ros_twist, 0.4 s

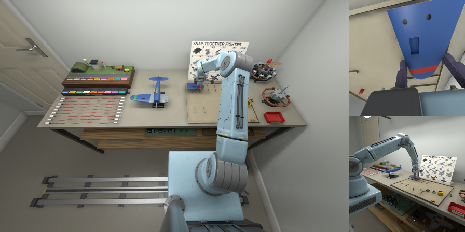R 689 -11 48, 0 0 -100, 100 4 0, 66. Base. Camera 9 184 722, 53 0 -85, -1 -100 0

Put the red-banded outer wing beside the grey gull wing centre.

twist: {linear: {x: 0.001, y: 0.000, z: 0.004}, angular: {x: 0.00, y: 0.00, z: 0.00}}
gripper: {position: 0.056}
cmd_vel: {linear: {x: 0.000, y: 0.000}, angular: {z: 0.000}}
